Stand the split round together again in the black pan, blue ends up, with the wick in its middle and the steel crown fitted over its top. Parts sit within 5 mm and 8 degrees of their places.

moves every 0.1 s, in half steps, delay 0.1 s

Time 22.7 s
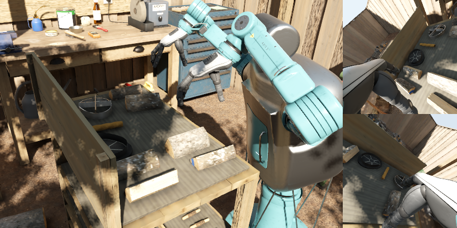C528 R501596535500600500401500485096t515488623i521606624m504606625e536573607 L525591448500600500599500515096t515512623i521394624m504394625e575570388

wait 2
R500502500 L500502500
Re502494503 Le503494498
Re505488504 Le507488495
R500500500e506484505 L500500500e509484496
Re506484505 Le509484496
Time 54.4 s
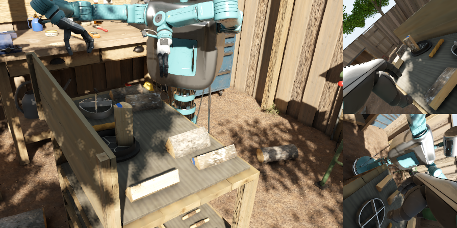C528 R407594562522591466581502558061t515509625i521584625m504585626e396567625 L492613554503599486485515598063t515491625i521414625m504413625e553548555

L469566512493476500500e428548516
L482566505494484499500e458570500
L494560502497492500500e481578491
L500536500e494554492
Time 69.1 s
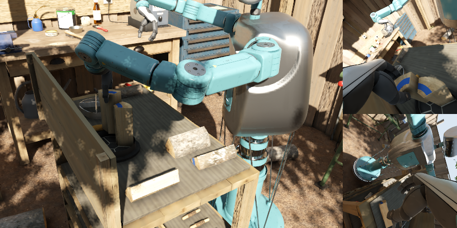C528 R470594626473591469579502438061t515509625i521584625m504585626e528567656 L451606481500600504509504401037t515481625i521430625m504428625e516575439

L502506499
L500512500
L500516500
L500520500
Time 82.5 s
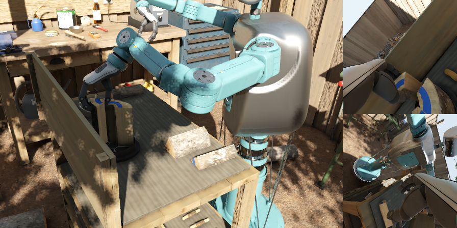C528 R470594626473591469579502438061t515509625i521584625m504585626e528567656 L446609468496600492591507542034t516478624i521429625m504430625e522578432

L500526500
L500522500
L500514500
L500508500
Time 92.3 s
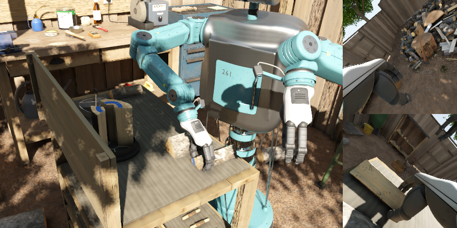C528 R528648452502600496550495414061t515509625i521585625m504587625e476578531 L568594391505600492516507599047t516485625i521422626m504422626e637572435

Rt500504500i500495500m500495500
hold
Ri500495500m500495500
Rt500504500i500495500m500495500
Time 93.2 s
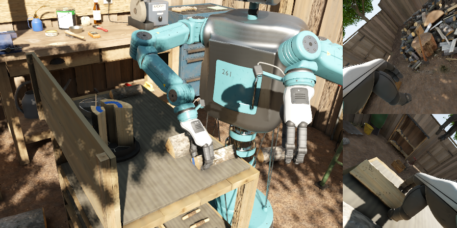C528 R528648452502600496550495414051t515511625i521578625m504576625e476578531 L568594391505600492516507599047t516485625i521422626m504422626e637572435

Rt500511499i500493499m500499499
Rt501513499i500493499m501497499
hold
Rt501512499i499492499m500495500
hold
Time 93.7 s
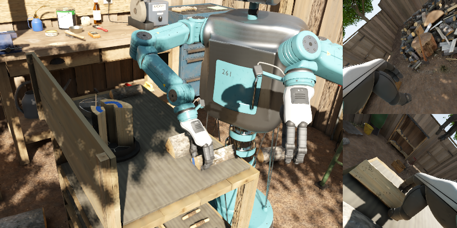C528 R528648452502600496550495414048t515513625i521576625m504576625e476578531 L568594391505600492516507599047t516485625i521422626m504422626e637572435

hold
R485466493502500499500
R472434488503500498500
R470428485502500496500e491466509
R478444489502498496500
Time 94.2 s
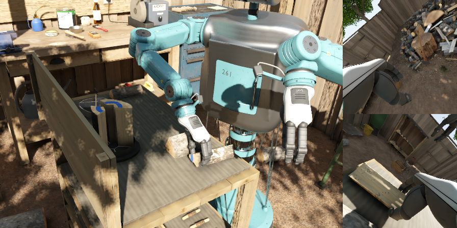C528 R526642451503600497550496414047t515513625i521575625m504576625e475576532 L568594391505600492516507599047t516485625i521422626m504422626e637572435

R487452492503498498500
R494456495503498498500
R500460500503498498500
R505462504503498498500
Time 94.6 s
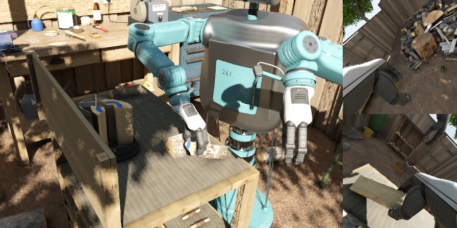C528 R523631449505600499552496414046t515514625i521574625m504576625e474571532 L568594391505600492516507599047t516485625i521422626m504422626e637572435

R513464508503498498500
R520466511502500496500
R528470515504500495500
R531474517505498497500e504476499
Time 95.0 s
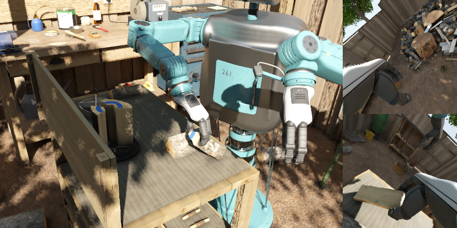C528 R525624450507600501552497415046t515514625i521574625m504576625e474568533 L568594391505600492516507599047t516485625i521422626m504422626e637572435

R537478521
R539480521503498498500
R542484525505500497500
R542488525505500497500
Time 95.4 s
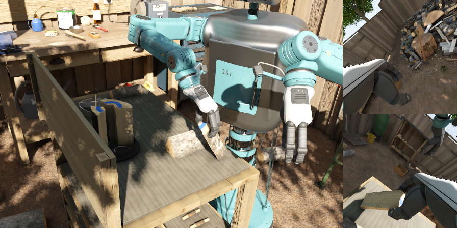C528 R532619454509600503553498415046t515514625i521574625m504576625e475564532 L568594391505600492516507599047t516485625i521422626m504422626e637572435

R542494525
R544498525503498498500
R543502526505498497500
R540502523e513484491
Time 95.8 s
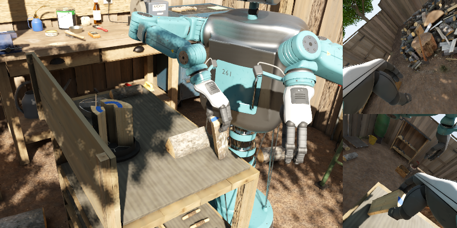C528 R541617460511599506553499415045t515515625i521574625m504575625e476561532 L568594391505600492516507599047t516485625i521422626m504422626e637572435

R528496515499500506500e512470496
R512486506492500513500
R504478502489500515500t499512499i500492499m500494499
R501478502490500514500
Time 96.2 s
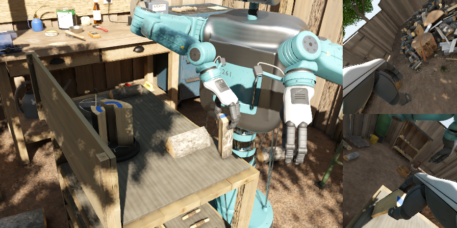C528 R547616463507600505554500416045t515515625i521574625m504575626e479556531 L568594391505600492516507599047t516485625i521422626m504422626e637572435

R501486502494500509500
hold
hold
hold
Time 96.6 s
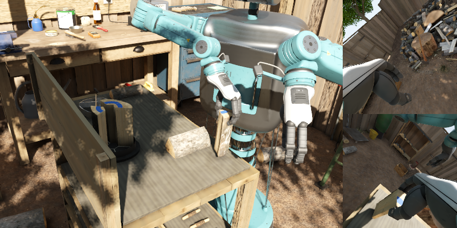C528 R547613463500600500554500416044t514514625i521573625m504575626e480552531 L568594391505600492516507599047t516485625i521422626m504422626e637572435

R500470500500514500500t501516497i500492498
R498442501500528500500m500494498
R489426508500536500500
R475432517500540500500i500491499
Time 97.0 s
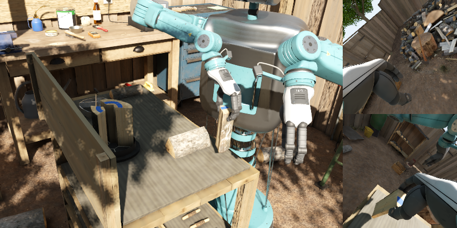C528 R547608463500600500545500411044t514515624i521573625m504575626e481547532 L568594391505600492516507599047t516485625i521422626m504422626e637572435

R458448527500540500500e494446543
R445466536500540500500
R437484542500540500500
R435494543500540500500
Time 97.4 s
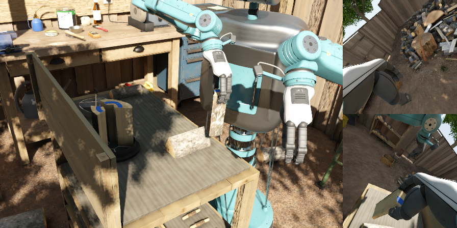C528 R539597468501600500519500402044t514515624i522573626m504575625e480537541 L568594391505600492516507599047t516485625i521422626m504422626e637572435

R433500544501538502500
R433500544501538502500e481482553
R433500544501540502500
R436498545500540500500
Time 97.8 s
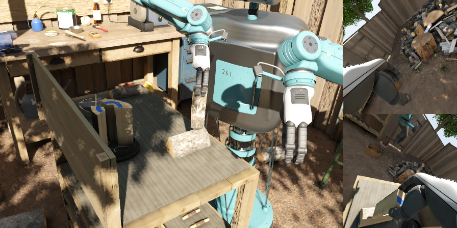C528 R525596477500600500491500400044t514515624i522573626m504575625e474534552 L568594391505600492516507599047t516485625i521422626m504422626e637572435

R436498545500540500500
R435500543501538502500
R433500544501538502500e487494548
R433500544501540502500
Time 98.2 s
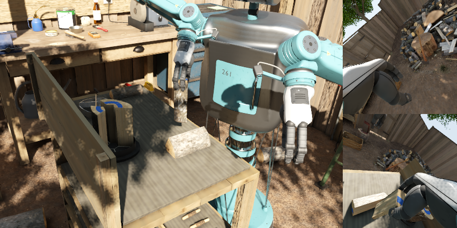C528 R512596487500600499463499407044t514515624i522573626m504575625e470533562 L568594391505600492516507599047t516485625i521422626m504422626e637572435

R435498543501540502500
R435500543501540502500t502515498i499491498m501493498
R435500543501538502500
R433500544500538500500e490504546
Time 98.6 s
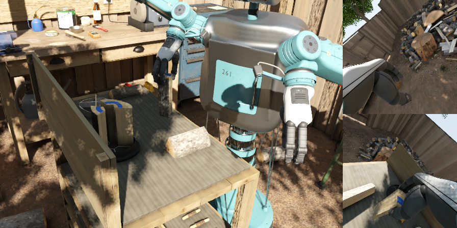C528 R498596496500600499438499421044t515515624i522573626m504575625e468533572 L568594391505600492516507599047t516485625i521422626m504422626e637572435

R432498543500540500500
R433498540501540502500
R431500534501540502500
R426500527501538502500
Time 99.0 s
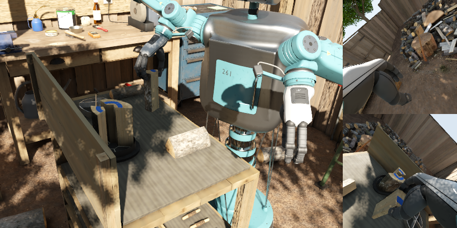C528 R484596505500600499419499442044t516515624i521573625m504574625e465535581 L568594391505600492516507599047t516485625i521422626m504422626e637572435

R423500515501540502500
R423498505500540503500e499504498
R424498492500540503500e502498486
R424498482501538502500e502498472
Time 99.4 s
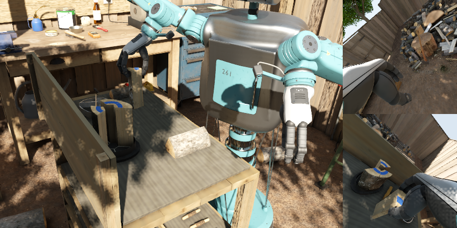C528 R468596509499600500405499467044t516515624i521573625m504574625e464537584 L568594391505600492516507599047t516485625i521422626m504422626e637572435

R426500471501538502500e503498456
R430500463501538502500e505498445
R435500455498540501500e509500435
R437498451498540501500e511504429
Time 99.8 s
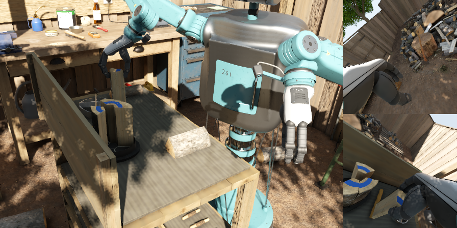C528 R453596504499600501400499495044t516515624i521573625m504574625e464537576 L568594391505600492516507599047t516485625i521422626m504422626e637572435

R437500451500538503500e515508424
R438500453501538502500
R440502449500540503500
R448508446500540503500
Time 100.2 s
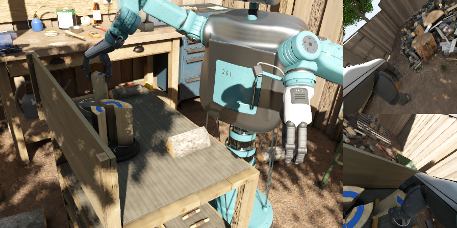C528 R440596494499600502403498523044t516515624i521573625m504574625e467539560 L568594391505600492516507599047t516485625i521422626m504422626e637572435

R475524444500536503500
R507538447498532501500
R529542458498520501500
R534534472
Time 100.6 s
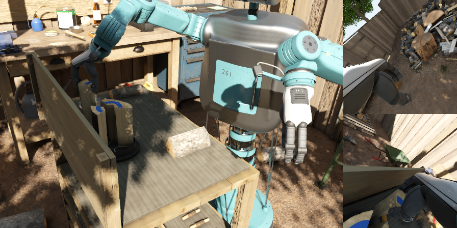C528 R434601483499600502412498548044t516515624i521573625m504574625e473547541 L568594391505600492516507599047t516485625i521422626m504422626e637572435

R524520486
hold
hold
hold
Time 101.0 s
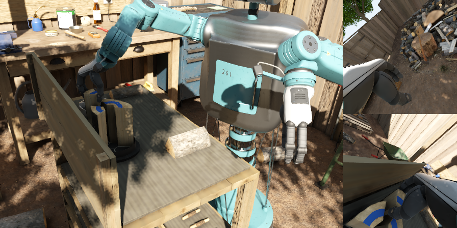C528 R439606479498600502414498551044t516515624i521573625m504574625e476550537 L568594391505600492516507599047t516485625i521422626m504422626e637572435

hold
hold
R513500494501496502500t500516498
R525500487501492502500e511488492
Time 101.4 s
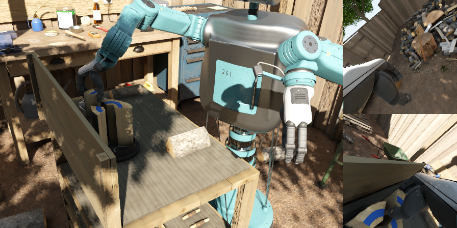C528 R439606479498600502414498551044t516515624i521573625m504574625e475550537 L568594391505600492516507599047t516485625i521422626m504422626e637572435

R527500486501492502500e510492490
R522500490501494502500e508494494
R513506494
R505506497500498500500
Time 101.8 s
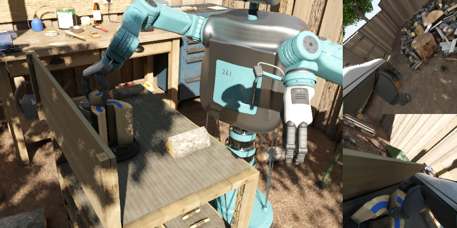C528 R444606476497600503411496546044t515515624i521573625m504574625e478549535 L568594391505600492516507599047t516485625i521422626m504422626e637572435

R500512500
R500516500
R501522502
R501524502
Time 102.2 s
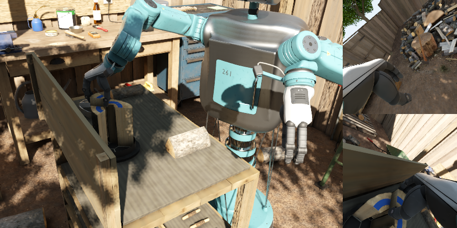C528 R444609476497600502411496545044t515515624i521573625m504574625e477550535 L568594391505600492516507599047t516485625i521422626m504422626e637572435

R498524501
R497522500
R500516500
R500510500
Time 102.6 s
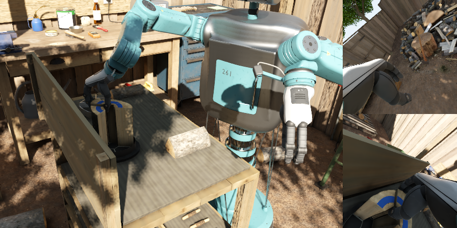C528 R444614476497600502411496545044t515515624i521573625m504574625e476552535 L568594391505600492516507599047t516485625i521422626m504422626e637572435

hold
hold
R500500500
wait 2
Rt500508499i500496499m500497499
Rt501500500i500499500m500499500
Rt500499500i500501500m500501500
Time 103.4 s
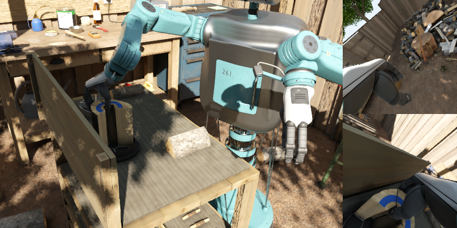C528 R444615476497600502411496545044t515515624i521573625m504575625e476553535 L568594391505600492516507599047t516485625i521422626m504422626e637572435

Rt500499500i500502500m500502500
Rt500498500i500502500m500503500
Rt500498500i500503500m500503500
Rt500495500i500508500m500506500
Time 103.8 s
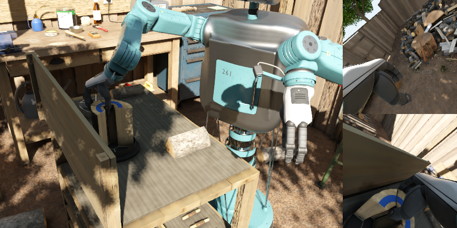C528 R444615476497600502411496545048t515512624i521575625m504577625e476553535 L568594391505600492516507599047t516485625i521422626m504422626e637572435

Rt500498500
Rm500504500
Rt500501500
hold
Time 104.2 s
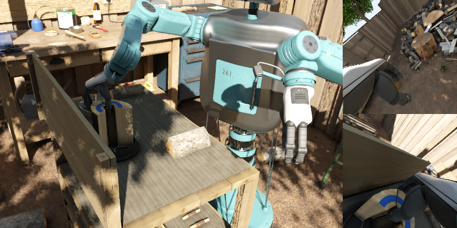C528 R444615476497600502411496545058t515510624i521583625m504583625e476553535 L568594391505600492516507599047t516485625i521422626m504422626e637572435

hold
R500470500
R503442500500496500500t500498500i500503500m500503500
R508432501500484500500t500492500i500509500m500509500
R518444502501470502500t500492500e497452531
